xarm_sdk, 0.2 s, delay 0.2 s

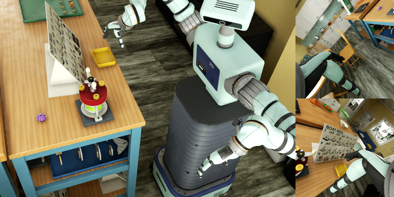R 465 -212 315, 0 0 -100, 44 -90 0, 81, tips 13 -10 103, 20 89 104, 5 90 105. L 356 447 249, 0 0 -100, -100 0 0, 81, tips 13 10 103, 18 -89 104, 3 -90 105. Base. Camera 854 865 1188, -33 -60 -73, -91 40 8
right.set_servo_cartesian([464.5, -212.4, 315.4, 179.9, 0.0, 26.2])
right.set_gripper_position(850)
right.move_thumb(12.7, -10.4, 103.3)
right.move_index(19.9, 88.9, 104.3)
right.move_middle(5.3, 89.6, 105.3)
left.set_servo_cartesian([356.1, 446.7, 249.1, 179.9, 0.0, -90.0])
left.set_gripper_position(850)
left.move_thumb(12.7, 10.3, 103.3)
left.move_index(17.8, -89.0, 104.3)
left.move_middle(3.4, -89.5, 105.3)
base.move(0.0, 0.0, 0.0)

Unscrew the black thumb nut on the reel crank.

right.set_servo_cartesian([493.7, -195.7, 315.2, 179.8, 0.2, 27.7])
right.set_gripper_position(713)
right.move_thumb(12.7, -0.2, 104.3)
right.move_index(19.9, 75.2, 105.5)
right.move_middle(5.3, 78.7, 105.3)
left.set_servo_cartesian([355.8, 448.5, 248.4, 179.9, -0.1, -89.9])
base.move(0.0, 0.1, 0.0)
